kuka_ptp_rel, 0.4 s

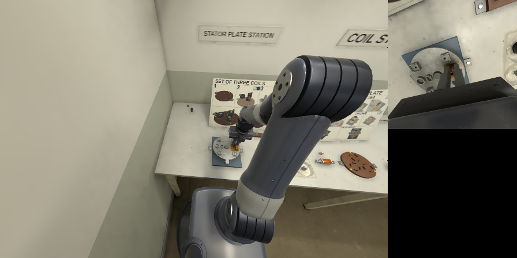R joints 6 30 108 0 43 -6, 414 -36 907, -1 0 -100, -1 -100 0, 12. Torso joints 513. Base. Head 6 53. Camera 15 161 1531, 60 6 -79, 10 -100 0

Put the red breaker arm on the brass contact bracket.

PTP_REL {A1 0.14, A2 0.56, A3 0.10, A4 0.01, A5 -0.66, A6 -0.14}
GRIP(0.0)
